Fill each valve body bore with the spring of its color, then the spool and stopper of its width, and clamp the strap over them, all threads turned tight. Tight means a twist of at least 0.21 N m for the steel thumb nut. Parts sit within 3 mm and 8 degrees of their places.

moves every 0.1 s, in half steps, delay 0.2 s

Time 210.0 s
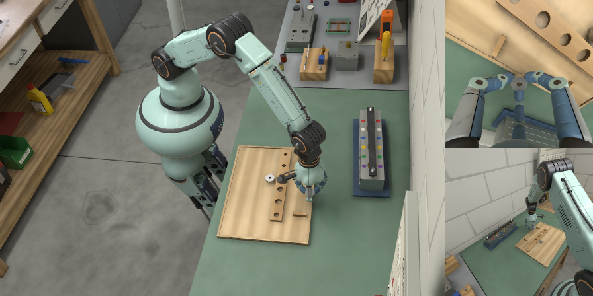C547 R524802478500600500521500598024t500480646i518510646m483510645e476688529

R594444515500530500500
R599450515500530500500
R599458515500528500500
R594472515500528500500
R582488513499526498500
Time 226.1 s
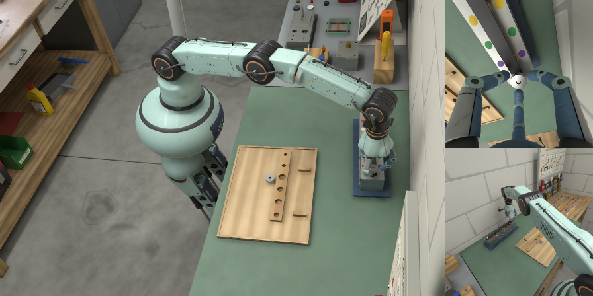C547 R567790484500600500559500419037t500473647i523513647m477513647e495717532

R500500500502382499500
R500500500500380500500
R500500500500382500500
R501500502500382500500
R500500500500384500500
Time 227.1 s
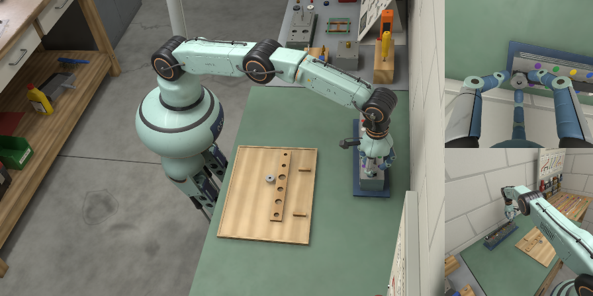C547 R567790484500600500529500596037t500473647i523513647m477513647e495717532

R500500500500382500500
R500500500500388500500
R500498500500432500500
R500500500500476500500
hold
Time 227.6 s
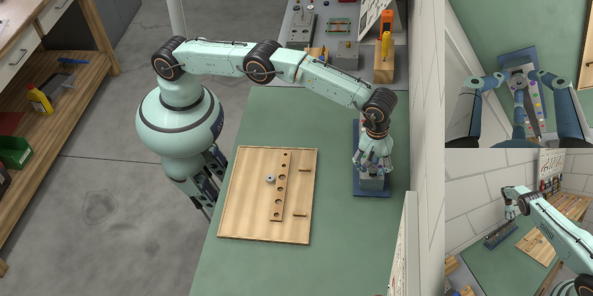C547 R567790484500600500432500573037t500473647i523513647m477513647e495718532

hold
hold
hold
R500502500
hold
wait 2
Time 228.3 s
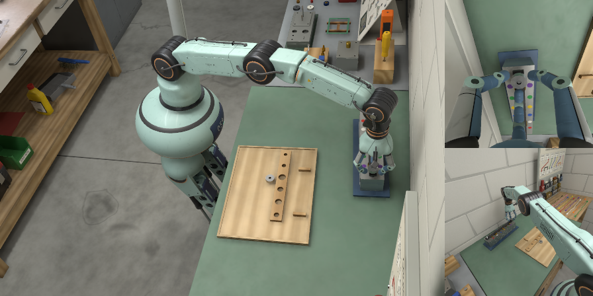C547 R567790484500600500429500570037t500473647i523513647m477513647e495718532

Rt500506500i495498500m505498500
R500500500500502500500
R500500500500508500500t500506500i495497500m505497500
R500500500500520500500t500503499i497498499m503498499
R500500500500554500500t500507497i492495496m509495496
R500500500500590500500t500511495i486493493m514491493
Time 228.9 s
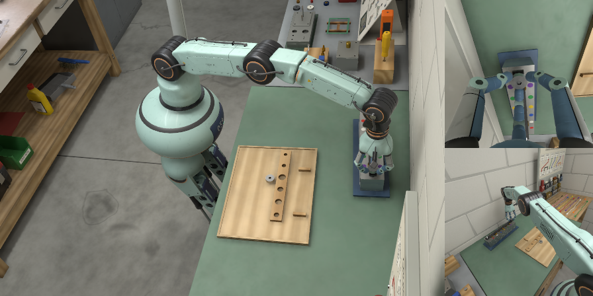C547 R567790485500600500434500575028t500479647i519511647m481512647e495718532

R500500500500608500500i486494493m513491493
R500500500498614501500t500510495i485494493
R500500500498610501500m512490493
R500500500500610500500t500510495
R500498500500614500500t500511495i483494492m514489492
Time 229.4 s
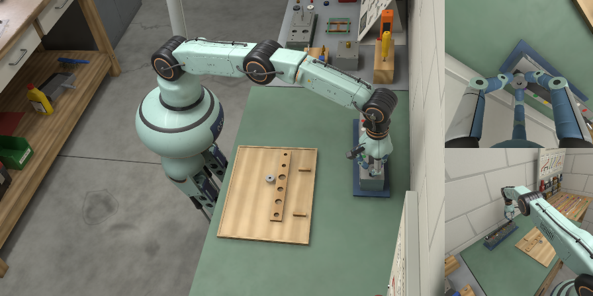C547 R567790484500600500522500597024t500481646i518509646m483511646e495718532

R500498500498612501500t500513494i482493491m515489491
R500500500498612501500
R500500500500610500500m515488491
R500498500500614500500i481493491
R500498500498610501500
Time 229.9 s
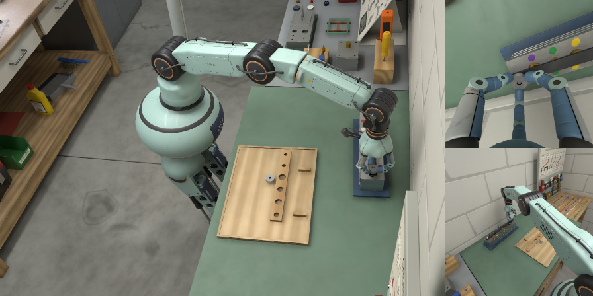C547 R566790485500600500596500529024t500481646i518509646m483511646e495717532

R500500500498612501500
R500500500500614500500
R499500498500614500500
R499500498498612501500
R499498498498612501500
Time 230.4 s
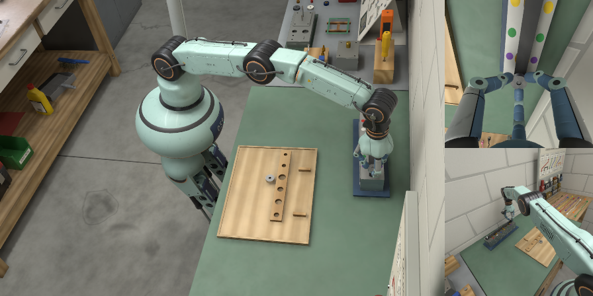C547 R567791485500600501573500432024t500480646i517509646m483510646e495718532

R499500498500612500500
R499500498500610500500
R499498498498610501500
R500500500498612501500
R500500500498612501500
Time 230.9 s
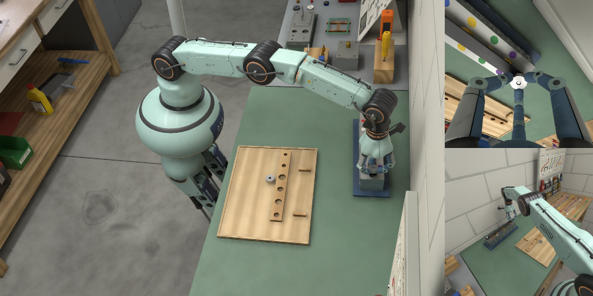C547 R567791485500600501478500403024t500480646i517509646m483510646e495718532

R498498501500612500500
R498500501500610500500
R500500500498612501500
R500500500498614501500i483494491
R500500500498614501500
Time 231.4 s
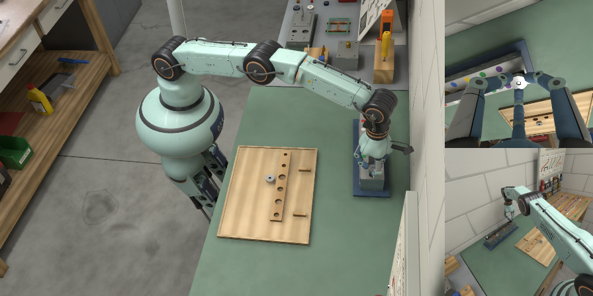C547 R567791484500600501405500470024t500480646i517510646m482510646e495718532

R500500500500604500500
R500500500500568500500
hold
Ri482493491m517489490
hold
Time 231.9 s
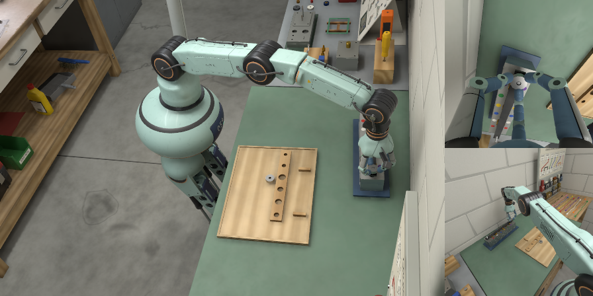C547 R567791484500600501408500540024t500480646i517510646m482510646e495718532

Rt500510496i486494494m513491493
Rt500503499i495498498m505497498
R500498500500496500500t500499500i501500500m499500500
R500500500500482500500t500497500i503502500m497501500
R500500500500462500500t500496500i503502500m497502500
R500500500500428500500
R500500500500398500500
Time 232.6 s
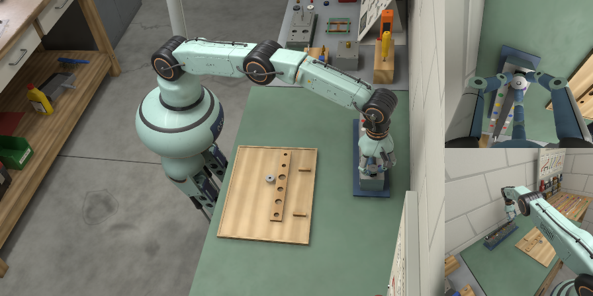C547 R567791484500600501405500531030t500478646i519511646m479511646e495718532

R500500500502386499500t500499500i502501500m499501500
R500500500502380499500t500498500
R500500500500382500500
R500500500500380500500
R500500500502384499500
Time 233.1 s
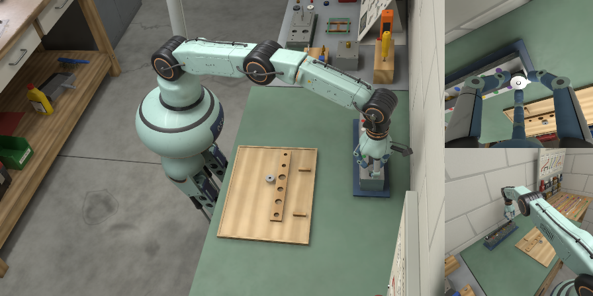C547 R567791484500600500421500438036t500474646i522513646m478513647e495718532

R500500500502382499500i501500500
R500500500502380499500
R500500500500382500500
R500500500500382500500
R500498500502384499500
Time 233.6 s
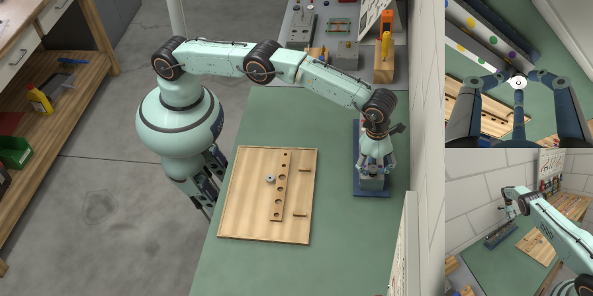C547 R567791484500600500520500402037t500474646i523513646m478513647e495717532

R500500500502384499500
R500500500500380500500
R500500500500382500500
R500500500500382500500
R500500500500382500500
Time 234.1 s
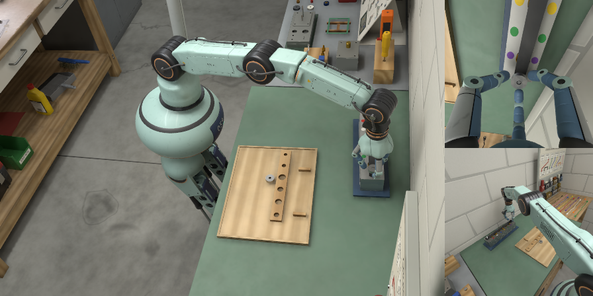C547 R567790484500600500597500474037t500474646i523513646m478513647e495717532

R500500500500382500500
R500500500503382501500
R500500500503382501500
R500500500500380500500
R500500500499384498500
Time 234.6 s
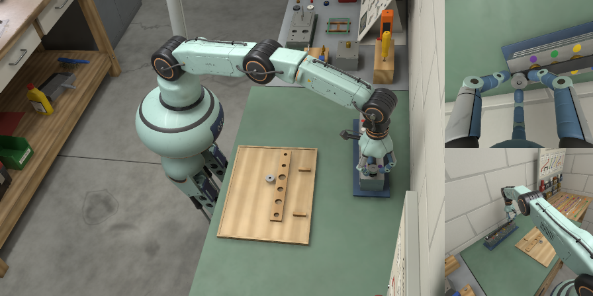C547 R567790484500600501566499575037t500474646i523513646m478513647e495718532

R498500501502380499500
R500500500502380499500
R500500500500382500500
R500500500500390500500
R500500500500432500500
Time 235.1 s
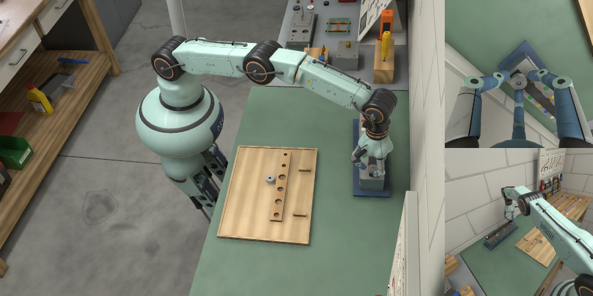C547 R566791484500600501463499593037t500474646i523513646m478513647e495717532

R500500500500474500500
hold
hold
Rt500504500i496498500m504498500
R500500500500502500500
R500500500500508500500t500504500i496498500m504497500
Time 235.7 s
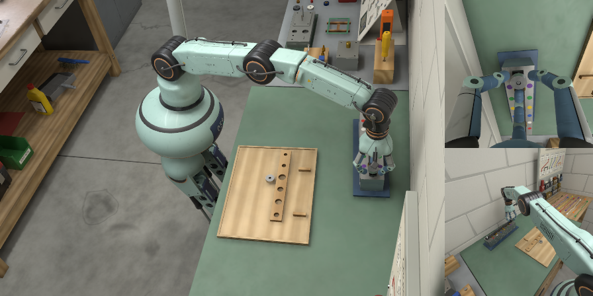C547 R566791485500600500429500570037t500474646i523513646m478513647e495717532

R500500500500520500500t500504500i496498500m503498500
R500500500500556500500t500502499i497498499m504498498
R500500500500592500500t500506497i493496496m508495495
R500500500500606500500t500508496i489494494m512492494
R499500498498608501500t500509496i487494494m512491494
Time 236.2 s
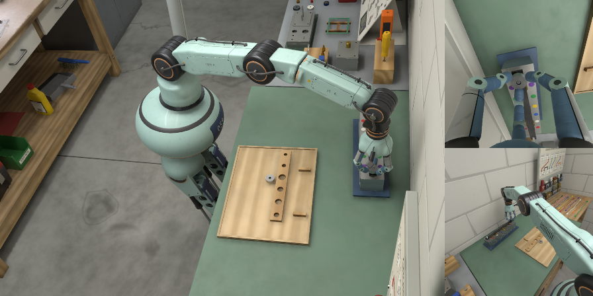C547 R566791485500600501453500588027t500479646i518510646m482511646e495718532

R499500498498612501500t500510496i486494493m513490493
R500498500498612501500t500511495i485492492m515489491
R500498500500614500500t500512495i484492492m516489491
R500500500500612500500
R499498498498614501500
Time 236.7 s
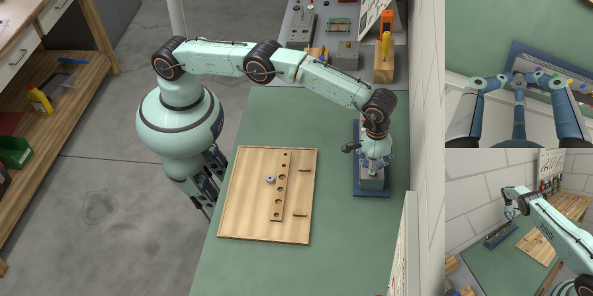C547 R567791485500600500551500586024t500480645i517509645m483511645e495717532

R499498498498612501500
R500500500500610500500
R500500500500614500500
R500498500500612500500
R500498500498610501500i483493491m514488491
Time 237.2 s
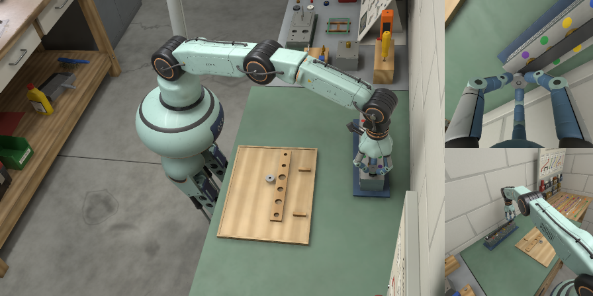C547 R567791485500600500600500498024t500480645i518509645m484511645e495718532

R500500500498612501500
R500500500500612500500
R497500499500614500500
R498500501498610501500
R500498500498612501500
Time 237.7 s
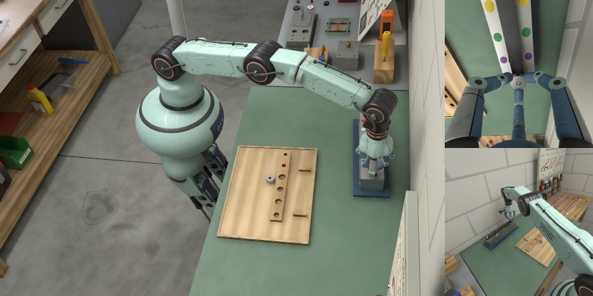C547 R567791485500600501548500412024t500480646i517509645m483510645e495718532

R500498500500612500500
R500500500500612500500
R500500500498612501500
R500498500498610501500
R500498500498610501500
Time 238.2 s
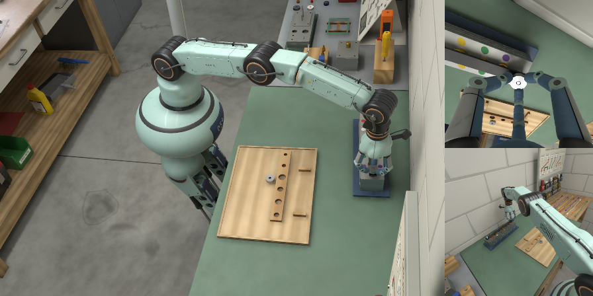C547 R567791484500600501448501415024t500480646i517510645m483510645e495719532

R500500500498612501500
R500500500497612499500
R500498500497612499500t500512494i485492492m516489491
R500498500500604500500
R500500500500564500500
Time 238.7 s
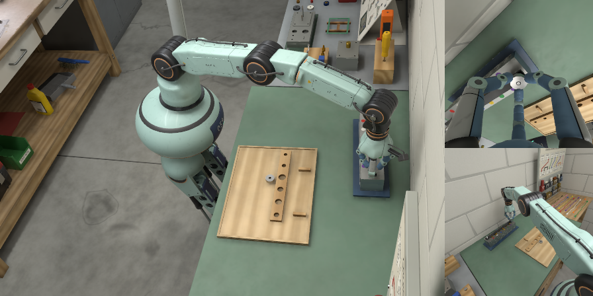C547 R566791484500600500400500502024t500480646i516510645m483510646e495717532

hold
hold
hold
Rt500506497i492496496m508494496
R500498500500496500500t500499500i499500500m501500500
R500498500500482500500t500498500i502501500m498501500
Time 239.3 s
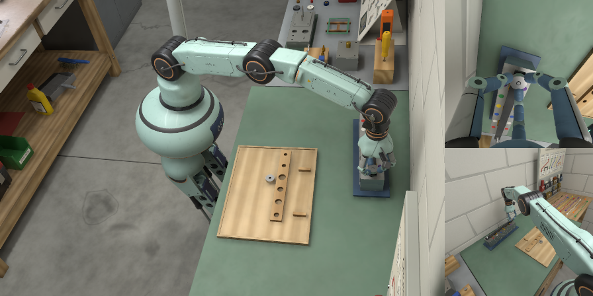C547 R566791485500600500408500540024t500480645i517510645m483510646e495717532

R500500500500462500500t500497500i503501500m498501500
R500500500500428500500
R500500500500398500500
R500500500502386499500
R500500500503384501500t500499500i501501500m498501500
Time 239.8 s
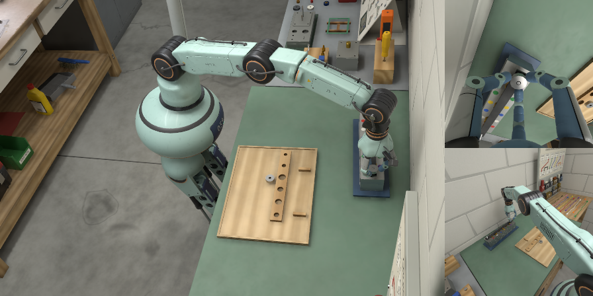C547 R566791484500600500400500500030t500476645i520511645m480511646e495717532

R500500500500382500500t500498501i502502501m498502500
R500500500500382500500
R500500500502382499500i502501501m498501501
R500502500502380499500
R500500500500382500500t500499500
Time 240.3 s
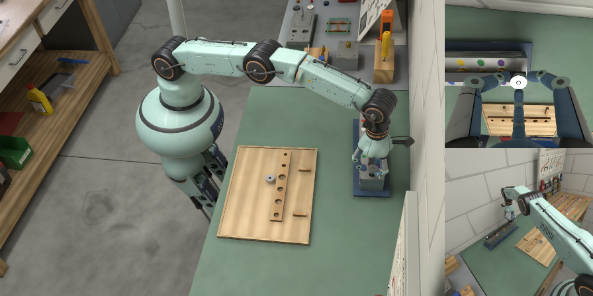C547 R566791485500600500454500411035t500474646i522513646m478513646e495718532

R500498500500384500500
R500500500502382499500
R500500500502380499500
R500500500500382500500
R500500500500382500500
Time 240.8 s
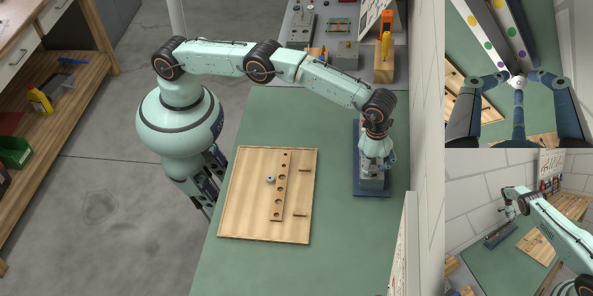C547 R566791485500600500560500420037t500473646i522513646m477513647e495717532

R500500500500380500500
R500500500501382502500
R500500500501380502500
R500502500502382499500
R500500500502382499500
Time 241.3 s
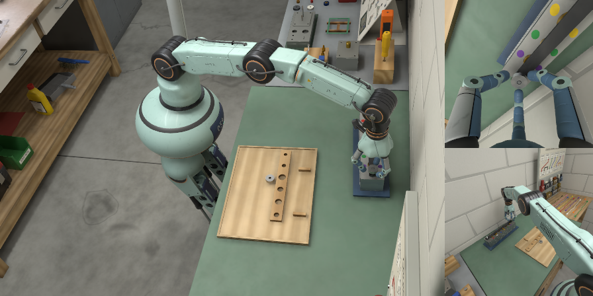C547 R566791485500600500599500517037t500473646i522513646m477513647e495718532

R500498500500384500500
R500500500500382500500
R500500500502380499500
R500500500502380499500
R500500500500382500500
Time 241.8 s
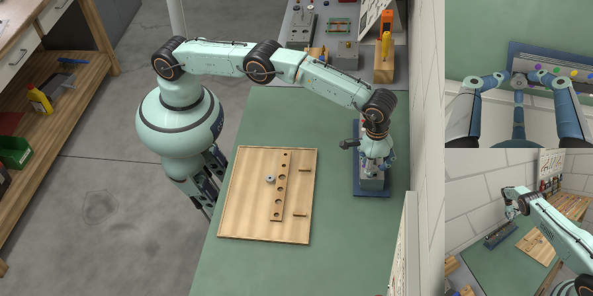C547 R566791485500600500529500596037t500473646i522513646m477513647e495718532

R500500500500382500500
R500500500502390499500
R500500500502432499500
R500500500500476500500
hold
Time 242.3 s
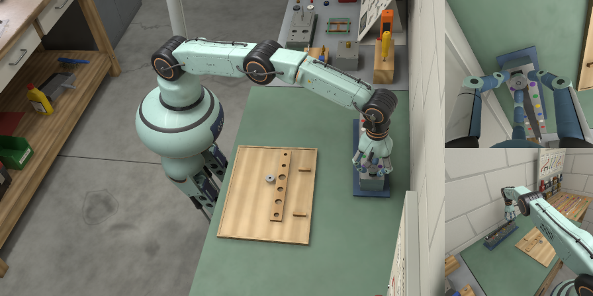C547 R566791485500600501432500573037t500473646i522513646m477513647e495718532

hold
Rt500504500i496498500m505497499
R500500500500502500500
R500500500500508500500t500504500i496498500m505498500
R500500500500520500500t500504500i496498500m504498500
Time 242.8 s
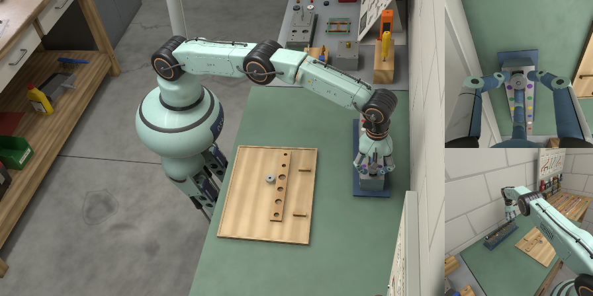C547 R566791485500600501429500570031t500476646i520512646m480511646e495718532

R500500500500556500500t500504500i496498500m499500500
R500500500498592501500t500501500i499499499m502499499
R500500500498608501500t500509496i487493493m514492493
R500500500500610500500t500518491i476487485m525485485
R500498500500610500500t500524486i469484478m531481478
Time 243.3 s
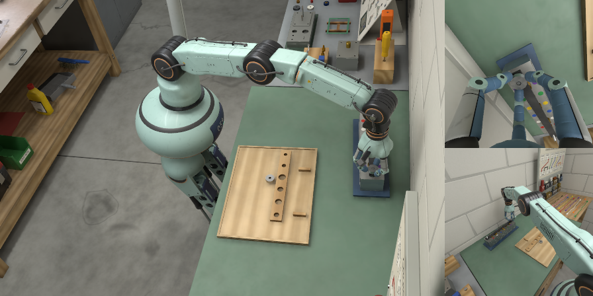C547 R566791485500600500481500598025t500479646i518509646m482511646e495718532

R500498500498610501500i470485479m529482479
R500498500498612501500
R500498500500610500500
R500498500500612500500t500522488
R500498500498612501500
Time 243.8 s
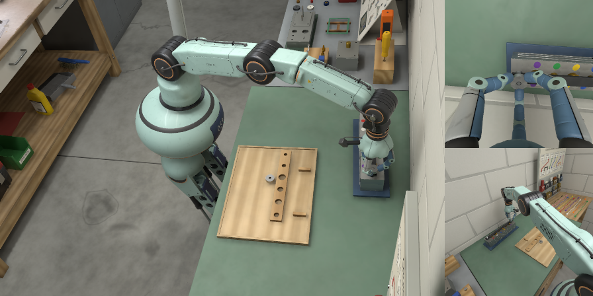C547 R566791485500600501575499566023t500481645i517509646m484511646e495718532

R500498500498610501500
R500496500498610501500
R499496498500612500500
R499498498500606500500
R499496498500582500500i469486479m528481479
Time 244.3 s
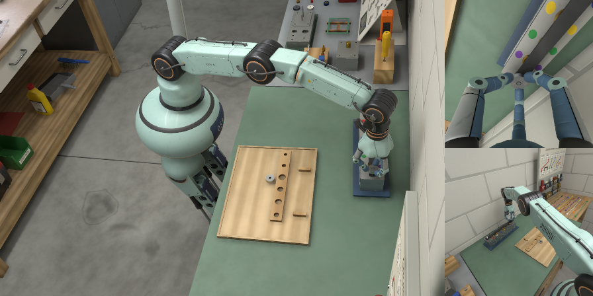C547 R567791485500600500595500468023t500481645i517509646m484510646e495718532

R500496500498560501500
R500496500498548501500
R499496498500546500500
R499498498500544500500
R499496498500544500500
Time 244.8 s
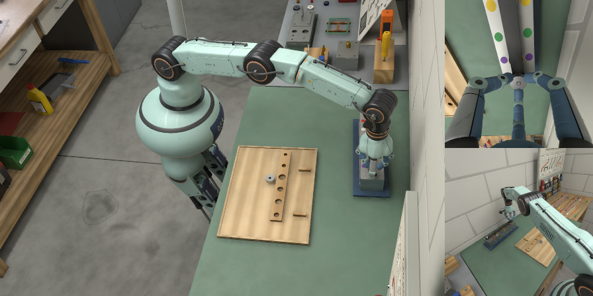C547 R567791485500600500561500421023t500480646i516509646m483509646e495718532

R497496499500544500500
R497498499500544500500
R497496499500544500500
R497496499500546500500
R497496499500546500500i471486480m530483479
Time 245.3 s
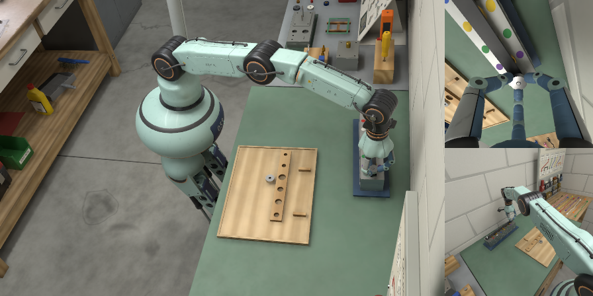C547 R567791485500600501523500403023t500480646i516509646m483509646e495718532

R497496499500544500500
R497496499500544500500
R500496500498544501500
R500496500498546501500
R497496499500546500500
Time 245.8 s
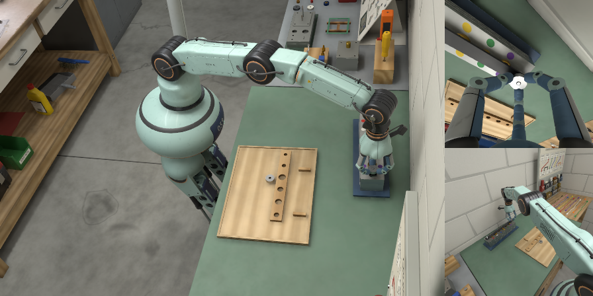C547 R567791485500600500481500402023t500481646i516509646m483510646e495718532

R497496499500544500500
R498496501500544500500
R498496501500546500500
R500496500500544500500t500520489i473488483m527484482
R500496500500544500500t500521488i471487481m528483480
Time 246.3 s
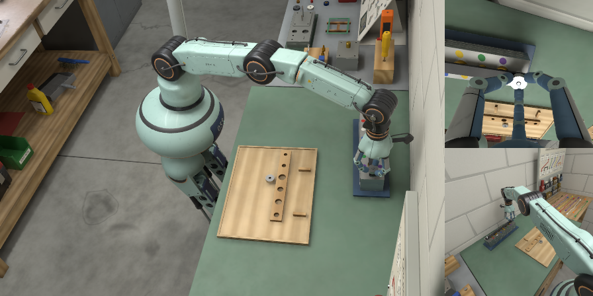C547 R567791485500600500442500419023t500481646i516509646m483510646e495717532

R498496501500546500500t500523488i470487480m529482479
R498496501500546500500m529481479
R500496500500544500500
R499496498500546500500
R499496498500544500500t500523487i468489479m527478478
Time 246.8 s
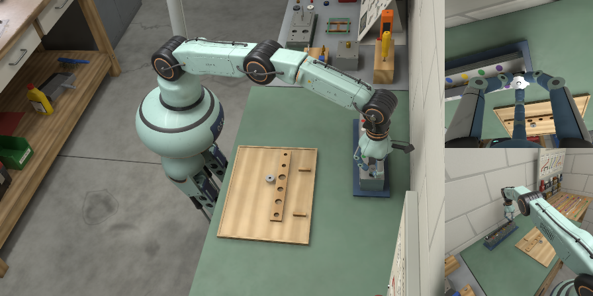C547 R567791485500600501414500449023t500481646i517508646m484512646e495718532

R498498501500534500500i468491479
R498496501498522501500i468494480m525475478
R498496501498516501500
R498496501500514500500i467496481m524472478
R498496501500514500500
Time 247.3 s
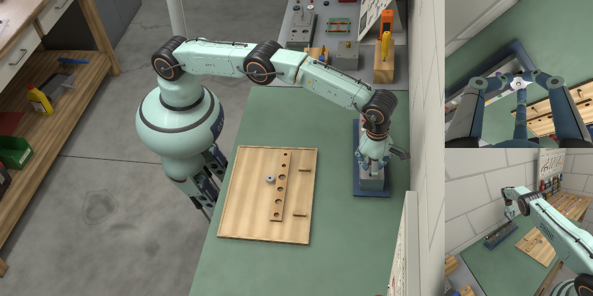C547 R567791484500600500403500475023t500481645i518504645m486515646e495718532

R498496501500516500500i466497480m523471478
R499496503500516500500
R499496503500516500500t500522488i466499481m523470478
R499496503500516500500
R499496503500518500500i466500481m522469478
